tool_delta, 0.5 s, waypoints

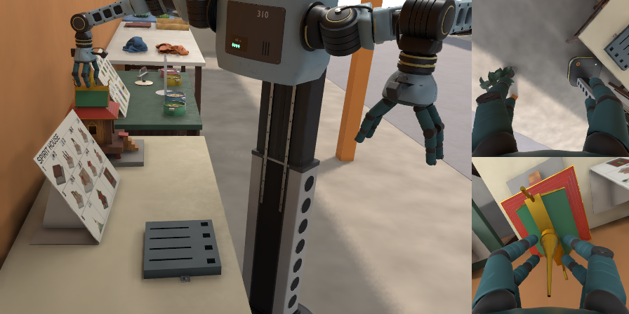R -543 455 1672, 0 100 0, -20 0 -98, 35, tips 18 -26 131, 19 26 131, -19 26 131, -19 -26 131. L 313 284 746, 0 100 0, -75 0 66, 112, tips 19 66 131, 19 -66 131, -19 -66 131, -19 66 131. Base. Camera 1500, 2 40 92, 100 -6 0

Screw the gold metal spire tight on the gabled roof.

R512517500501500362493t500504499i500493499m500494499r500505499 L500500500 B500500500
